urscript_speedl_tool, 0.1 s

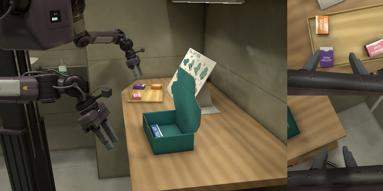R -112 418 727, 50 86 -13, -22 -1 -97, 36. L -40 454 1614, 35 93 -7, -33 5 -94, 69. Base. Camera 556, -1 34 94, 100 3 0

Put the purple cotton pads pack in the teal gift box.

speedl(in_tool([0.000, 0.000, 0.000, 0.00, 0.00, 0.00]), a=5) # right
rq_move(171) # right
speedl(in_tool([-0.054, -0.095, 0.017, -0.05, -0.07, -0.24]), a=5) # left
rq_move(95) # left
set_base([0.000, 0.000, 0.00])
